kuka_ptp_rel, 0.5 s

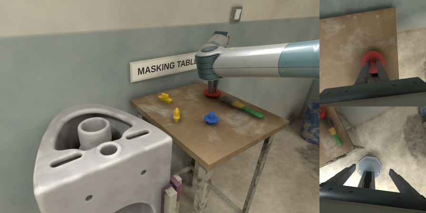R joints 115 18 -78 125 -60 91 -70, 362 -17 322, 0 0 -100, 0 -100 0, 128. L joints 66 53 -63 83 75 -95 58, 656 447 39, 0 0 -100, 54 -84 0, 26. Torso joints 721. Base. Camera -358 769 476, 88 -4 -47, -3 -100 2

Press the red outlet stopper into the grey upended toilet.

L: PTP_REL {A1 1.39, A2 0.73, A3 0.56, A4 0.97, A5 0.84, A6 -1.96, A7 0.23}
L: GRIP(1.3)
